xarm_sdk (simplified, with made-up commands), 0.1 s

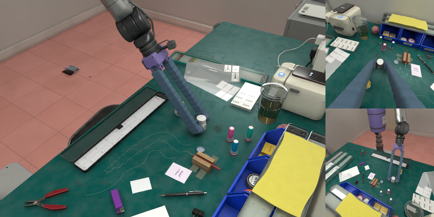R 625 -836 32, 11 -56 -82, -98 -20 0, 38. Camera -65 -1194 767, 60 46 -65, 58 -81 -3
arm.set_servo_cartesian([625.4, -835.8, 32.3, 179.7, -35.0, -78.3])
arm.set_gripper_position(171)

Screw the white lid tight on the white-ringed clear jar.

arm.set_servo_cartesian([623.8, -834.3, 37.6, 179.8, -35.0, -78.3])
arm.set_gripper_position(132)
